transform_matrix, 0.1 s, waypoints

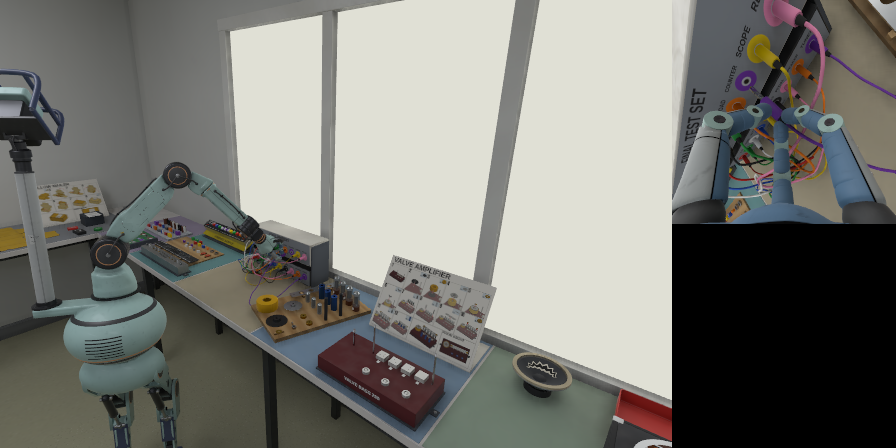R 154 -646 155, 37 -54 -76, -43 63 -65, 12, tips 0 -25 147, 9 1 143, -9 1 143. Base. Camera -1489 -475 857, 92 -25 -31, -26 -97 2
matrix: -0.826 -0.428 0.366 0.154 -0.563 0.627 -0.538 -0.646 0.001 -0.650 -0.760 0.155; gripper: 0.012; thumb: 0.000 -0.025 0.147; index: 0.009 0.001 0.143; middle: -0.009 0.001 0.143
base: 0.000 0.000 0.000

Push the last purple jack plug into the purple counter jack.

matrix: -0.831 -0.425 0.358 0.156 -0.556 0.643 -0.527 -0.650 -0.007 -0.637 -0.771 0.156; gripper: 0.000; index: -0.005 0.000 0.137; middle: 0.005 -0.001 0.137
